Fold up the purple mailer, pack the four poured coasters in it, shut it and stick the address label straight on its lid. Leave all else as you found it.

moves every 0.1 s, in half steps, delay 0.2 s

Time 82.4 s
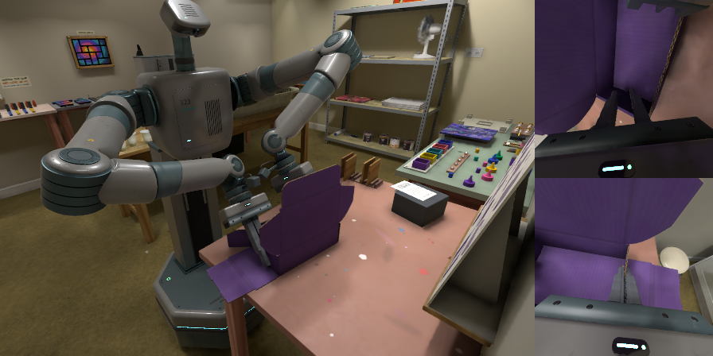C527 R497630376538577449420501441003e414554353 L533623408544583467435556551027e555511467

L509458499488474519500
L512464504488456526500
L517474508489440535500
R496536498 L522482512492428540500e533506541
L528488515494420544500
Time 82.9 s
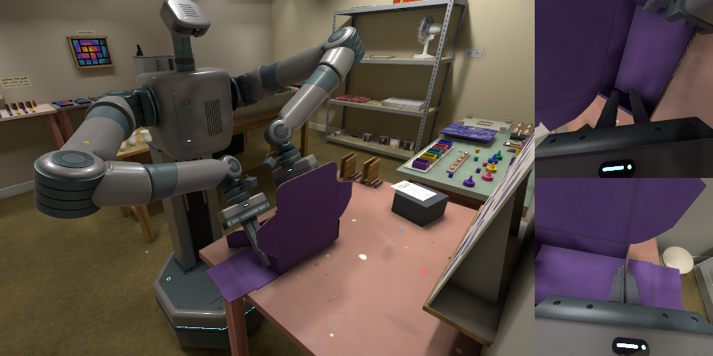C527 R498630376542577452420505440003e412555352 L532617407535589470415543530025e560510474

L531492519497416544500
L530498521503414543500
L529504524509414541500
L528512525517416539500
L524524527527420535500e513536501
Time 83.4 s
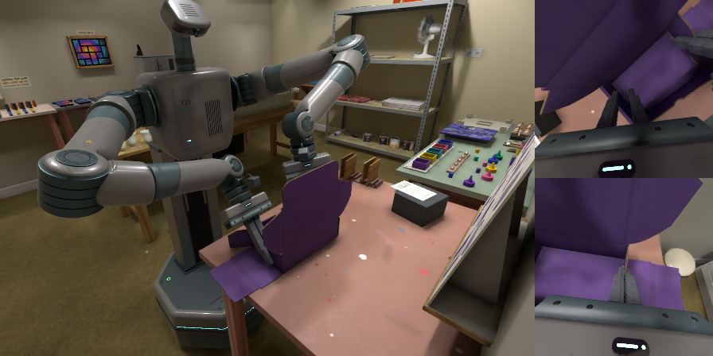C527 R499630377542577452422504437002e414554352 L534617408516597481402513482023e568515482

L520546528529436527500
L517572527525454517500
L515594528520474509500
L516608530
L521596527
